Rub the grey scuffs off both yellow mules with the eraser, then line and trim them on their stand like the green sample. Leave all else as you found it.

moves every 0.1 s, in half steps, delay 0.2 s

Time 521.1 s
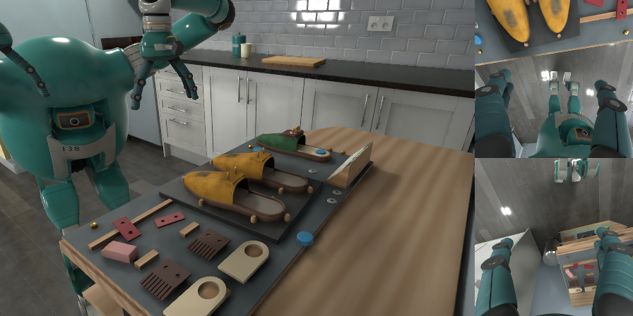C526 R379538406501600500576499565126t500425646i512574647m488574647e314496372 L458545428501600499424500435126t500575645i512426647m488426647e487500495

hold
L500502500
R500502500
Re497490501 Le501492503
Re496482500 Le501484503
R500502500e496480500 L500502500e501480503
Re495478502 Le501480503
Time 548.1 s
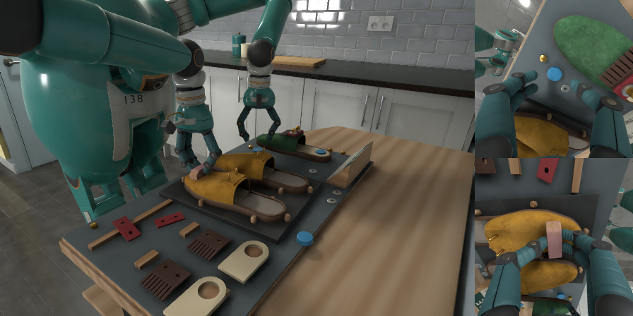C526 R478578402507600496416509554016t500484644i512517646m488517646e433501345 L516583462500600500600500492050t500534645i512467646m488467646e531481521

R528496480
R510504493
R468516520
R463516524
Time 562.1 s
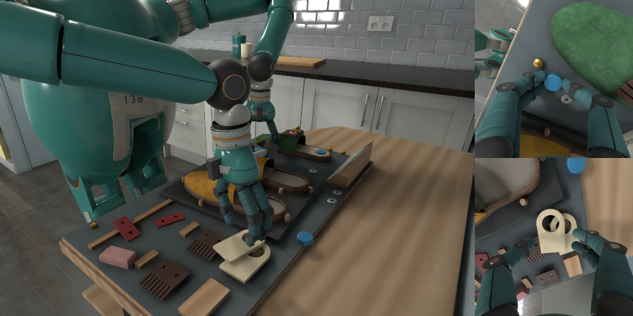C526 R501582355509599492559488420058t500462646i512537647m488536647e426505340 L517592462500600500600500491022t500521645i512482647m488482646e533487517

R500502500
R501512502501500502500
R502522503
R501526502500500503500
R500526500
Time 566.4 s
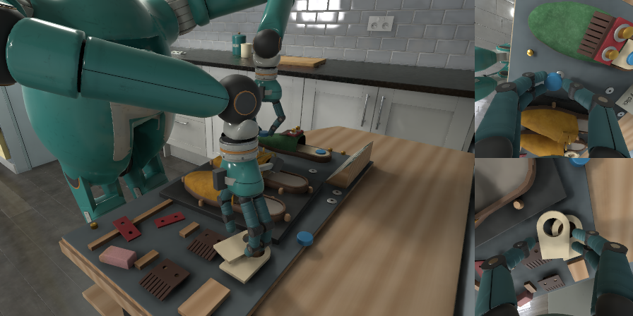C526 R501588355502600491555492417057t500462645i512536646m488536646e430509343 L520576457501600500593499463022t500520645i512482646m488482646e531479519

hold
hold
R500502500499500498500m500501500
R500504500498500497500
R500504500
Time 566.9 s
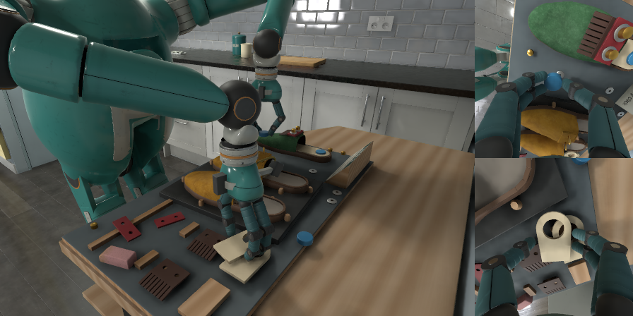C526 R501589355503600491555491417057t500462645i512536646m488536646e430509343 L520576457501600500593499463022t500520645i512482646m488482646e531479519

Rm500501501
Rm500502501
hold
Rt500504500i500496500m500497500
R498502501497500502500t500505500i500495500m500495500
R500500503493502505500
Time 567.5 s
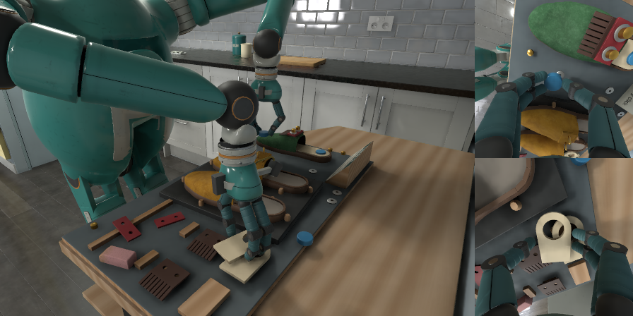C526 R501590355504599490555489417057t500462645i512536646m488536646e430509343 L520576457501600500593499463022t500520645i512482646m488482646e531479519

R500500503493504507500i500499500m500497500
R501502502494502509500t500502500i500499500m500498500
R500502500497500507500t500503500i500498500
R500500500500500503500
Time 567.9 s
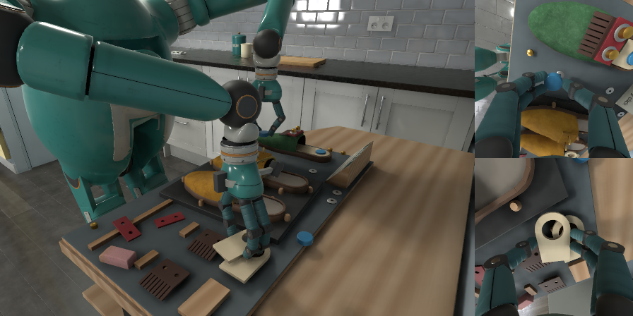C526 R501590355500599485554488417050t500466645i512533646m488533646e433509345 L520576457501600500593499463022t500520645i512482646m488482646e531479519

Ri500497500m500498500
hold
Rm500497500
hold
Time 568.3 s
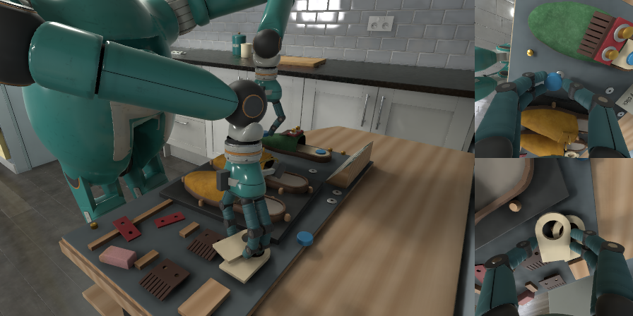C526 R501590355498599484554488417049t500467645i512533647m488533646e434509346 L520576457501600500593499463022t500520645i512482646m488482646e531479519

hold
R500500500
R500496500
R500492500
R500488500
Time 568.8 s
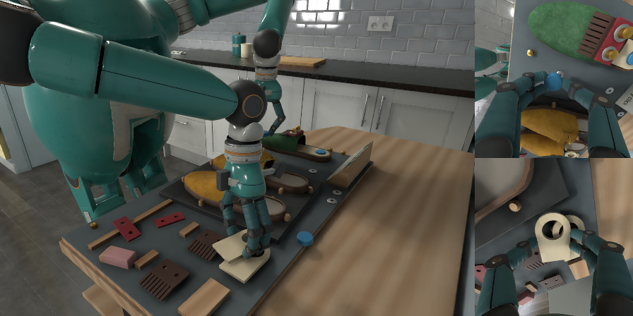C526 R501589355498599484554488417048t500467646i512532647m488532646e434509345 L520576457501600500593499463022t500520645i512482646m488482646e531479520

R500484500
R501484502t500502500i500498500m500498500
R501490502t500499500i500501500m500501500
hold
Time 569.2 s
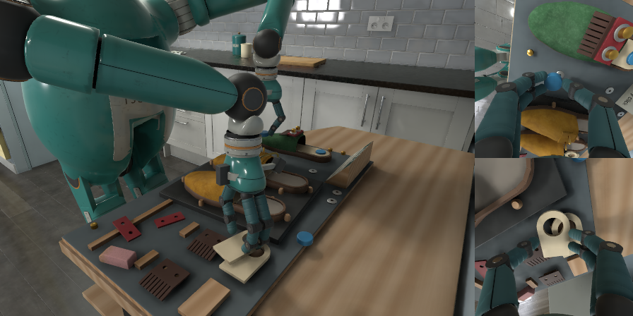C526 R501586355498599484554488417045t500469645i512530646m488530646e433507345 L520576457501600500593499463022t500520645i512482646m488482646e531479520

hold
hold
R489500488511494495500t500498500i500502500m500502500
R481502477522490489500t500496500i500504500m500504500
R483508480516494491500
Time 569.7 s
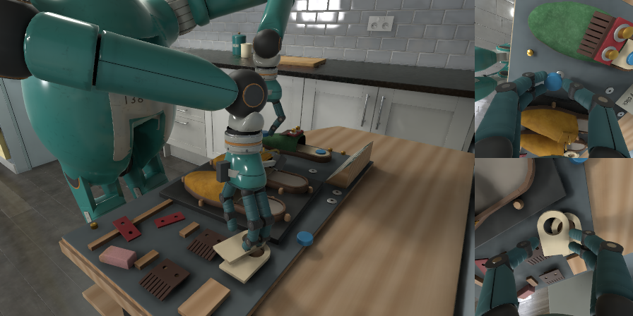C526 R501586355498599486555489417047t500468645i512531646m488531646e431507343 L520576457501600500593499463022t500520645i512482646m488482646e531479520

R494512495 Li500504498
R501512502
R503512500500498500500
R504508495500494500500
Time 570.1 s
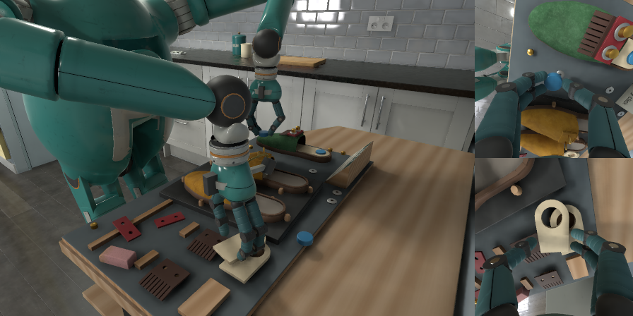C526 R498587352503600495557494418053t500464645i512535646m488535646e426509340 L520576457501600500593499463021t500521645i512482646m488482646e531479520

R506502491500492500500
R508500487500486500500
R511500485500482500500
R511500485499480498500
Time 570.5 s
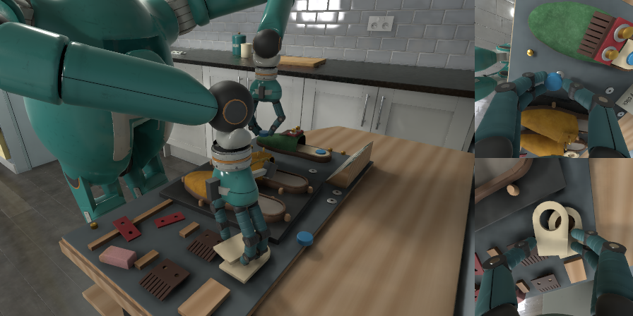C526 R499589351504600495562494421054t500464645i512535646m488535646e427509341 L520576457501600500593499463021t500521645i512482646m488482646e531479519

R510500486499480498500
R511500487497482500500
R510502490497486500500
R507500493499490498500
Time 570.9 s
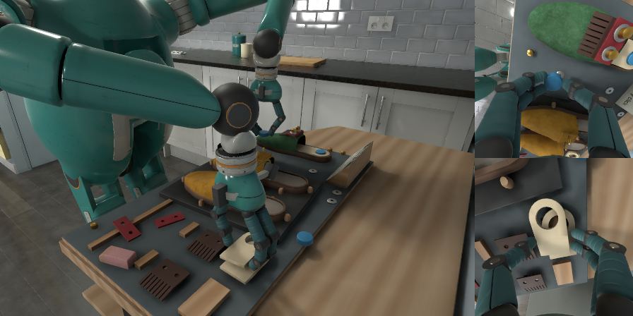C526 R502589348505600496573494431054t500464645i512535646m488535646e428510342 L520576457501600500593499463021t500521645i512482646m488482646e531479519

R504500495499492498500
hold
hold
hold
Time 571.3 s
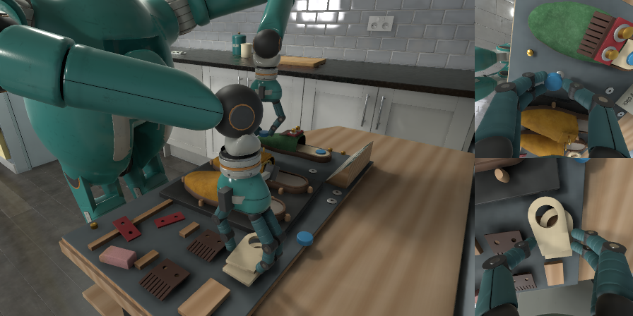C526 R503589346506600495578492437054t500464645i512535646m488535646e428510342 L520576457501600500593499463021t500521645i512482646m488482646e531479519

R505502504501494502500t500495500i500505500m500505500
R510502507505490504500
R511504509505492504500
R510506510503498505500
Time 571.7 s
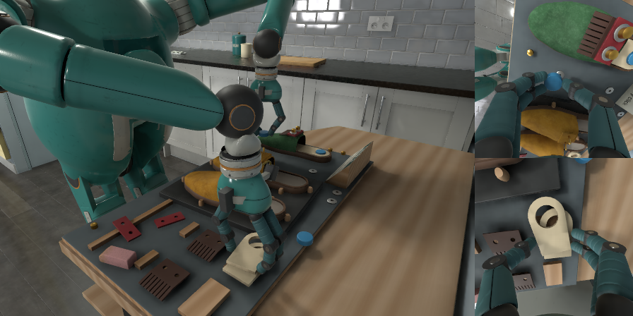C526 R504589347505600496580494440058t500462645i512537646m488537646e430511343 L520576457501600500593499463021t500521645i512482646m488482646e531479519

R506506508502500506500
R502504503502500503500
R501502502501500502500
hold
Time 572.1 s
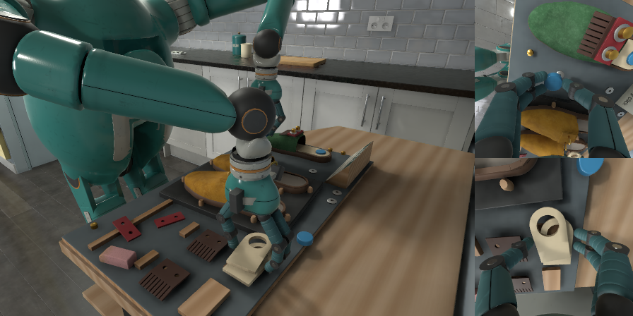C526 R506590349502600499581498441063t500459645i512539646m488539646e433512345 L520576457501600500593499463021t500521645i512482646m488482646e531479519

hold
hold
R499500496t500505500i500495500m500495500
R498500494
Rt500505500
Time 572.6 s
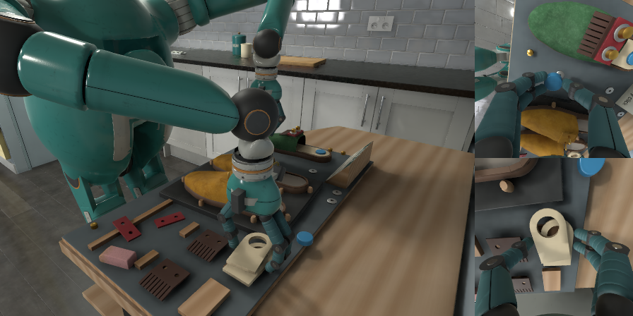C526 R506590349501600499581499441063t500459645i512539646m488539646e433512345 L520576457501600500593499463021t500521645i512482646m488482646e531479519

R500500497t500505500i500495500m500495500
Rt500501500i500499500m500499500
Rt500503500i500497500m500497500 Li500503500m500504499
Rt500501500i500499500m500499500
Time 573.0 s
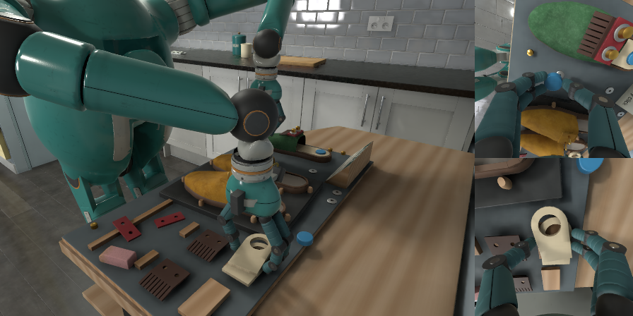C526 R506590348501600499581499441052t500465645i512534646m488534646e433512345 L520576457501600500593499463021t500521645i512482646m488482646e531479519

Ri500499500
Rt500501500
Rm500498500
Rt500502500
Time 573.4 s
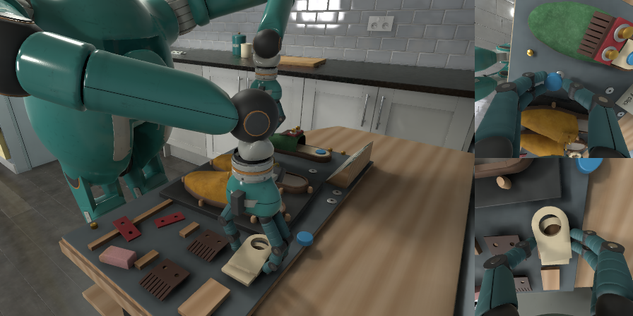C526 R506590348501600499581499441051t500465645i512533646m488534647e433512345 L520576457501600500593499463022t500521645i512482647m488482646e531479519

R500500500500494500500i500499500
R500500500500490500500
R500496500500492500500m500497500
R500492500
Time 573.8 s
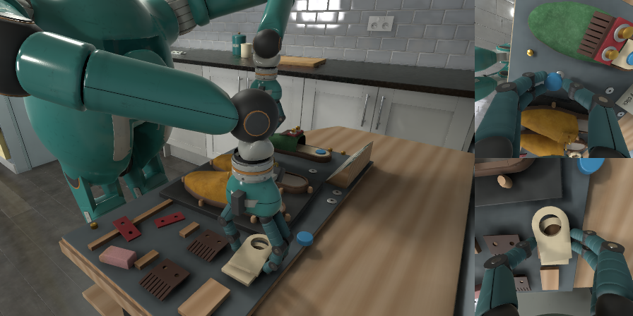C526 R506590348501600499583499444051t500466646i512532646m488534647e433512345 L520576457501600500593499463022t500521645i512482647m488482646e531479519

R502486499t500502500i500499500
R500482500
R500486500
hold
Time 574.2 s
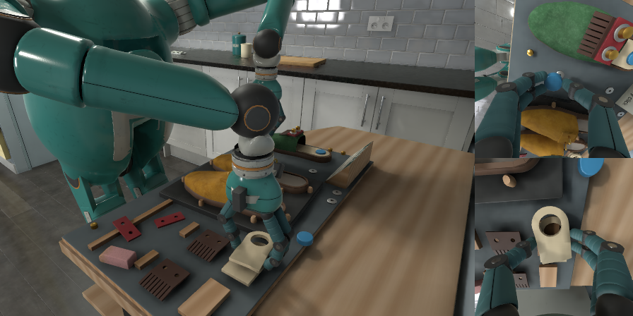C526 R506587348501600499584499446050t500466646i512532646m488533647e433511345 L520576457501600500593499463022t500521645i512482647m488482646e531479519

hold
hold
R504484512500504500500 L504482495500506500500
R510468527500512500500 L512466489500516500500
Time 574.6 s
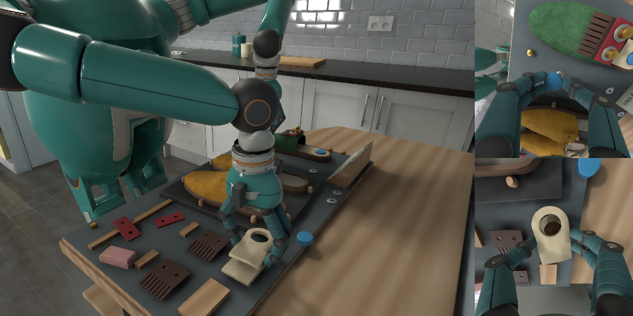C526 R506587348501600499584499446049t500466646i512532646m488533647e433510345 L520576457501600500593499463022t500521645i512482647m488482646e531479519

R518462549500530500500 L520464483500534500500
R524468571500548500500 L522472479500550500500
R530472580502562499500 L524478475500560500500
R530480580502568499500 L526484474500566500500
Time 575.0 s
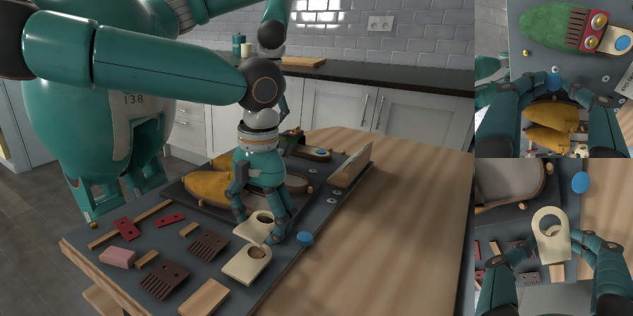C526 R509579358501600498570498429049t500466646i512532646m488533647e436506347 L524569454501600500581499442022t500521645i512482647m488482646e530477519

R529484578500570500500 L526488474500568500500e502498479
R527486579500570500500 L526490474500566500500
R527488579500570497500 L525492477500562500500
R527492576500570497500 L522496479500554500500
